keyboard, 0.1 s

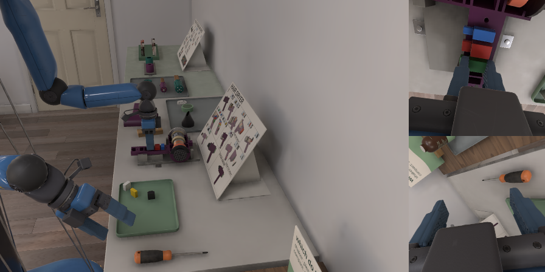R -198 588 626, 69 72 10, -72 65 24, 94. L -206 731 1231, 0 100 0, 13 0 -99, 25. Base. Camera 802, 0 49 87, 100 -1 0

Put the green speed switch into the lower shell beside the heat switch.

L> f1 z14
